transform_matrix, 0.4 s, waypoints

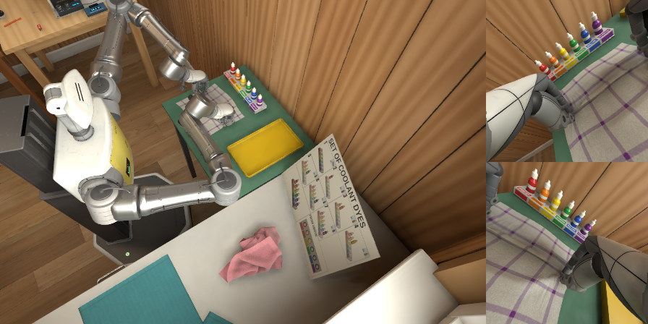R 540 149 17, 1 0 -100, 94 34 1, 0, tips 17 43 133, 18 58 134, 7 49 68, -11 47 60. L 469 336 17, 2 1 -100, -94 -33 -2, 0, tips 17 -40 133, 18 -55 134, 7 -48 68, -11 -46 61. Base. Camera 444 -666 1154, 10 46 -88, 98 -22 0
right matrix: -0.336 0.942 0.009 0.540 0.942 0.336 0.000 0.149 -0.003 0.008 -1.000 0.017; gripper: 0.000; thumb: 0.017 0.043 0.133; index: 0.018 0.058 0.134; middle: 0.007 0.049 0.068; ring: -0.011 0.047 0.060
left matrix: 0.333 -0.943 0.018 0.469 -0.943 -0.333 0.008 0.336 -0.002 -0.019 -1.000 0.017; gripper: 0.000; thumb: 0.017 -0.040 0.133; index: 0.018 -0.055 0.134; middle: 0.007 -0.048 0.068; ring: -0.011 -0.046 0.061
base: 0.000 0.000 0.000

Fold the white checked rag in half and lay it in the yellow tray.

right matrix: -0.336 0.942 0.010 0.539 0.942 0.336 0.000 0.150 -0.003 0.009 -1.000 0.044; thumb: 0.019 0.061 0.126; index: 0.020 0.042 0.127; middle: 0.007 0.048 0.068; ring: -0.011 0.046 0.061
left matrix: 0.333 -0.943 0.019 0.469 -0.943 -0.333 0.010 0.334 -0.003 -0.022 -1.000 0.044; gripper: 0.001; thumb: 0.019 -0.059 0.126; index: 0.022 -0.038 0.126; ring: -0.011 -0.045 0.061
base: 0.000 0.000 0.001
